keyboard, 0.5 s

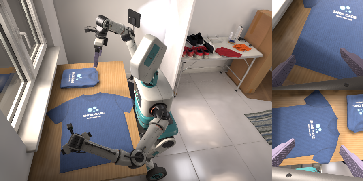R -220 674 1013, -21 98 1, 3 0 100, 128. L -294 957 562, -23 85 47, 78 -13 62, 128. Base. Camera 1951, 3 68 73, 100 -5 0

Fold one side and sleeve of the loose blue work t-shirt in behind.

L> a11 f46 s1 k16 e14 l3
